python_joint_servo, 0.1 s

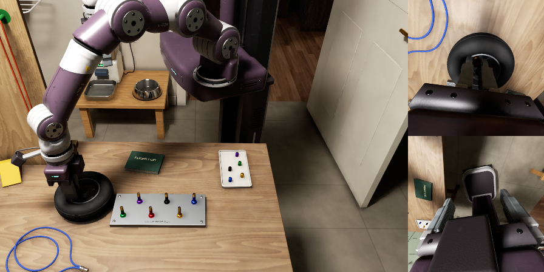R joints -33 8 16 107 0 49 33, 350 -1 237, 0 0 -100, 0 -100 0, 94. L joints 20 48 18 71 0 43 140, 517 356 60, -1 -1 -100, -33 -94 1, 16. Torso joints 700. Base. Camera 427 1013 747, -29 -70 -65, -93 36 2
right.servo_j([-0.576, 0.137, 0.273, 1.873, -0.001, 0.859, 0.576])
right.gripper.move(0.094)
left.servo_j([0.352, 0.843, 0.315, 1.243, 0.004, 0.747, 2.447])
left.gripper.move(0.016)
torso.move(0.700)
base.move(0.000, 0.000, 0.000)

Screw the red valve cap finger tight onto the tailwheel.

left.servo_j([0.349, 0.841, 0.318, 1.243, -0.004, 0.744, 2.822])
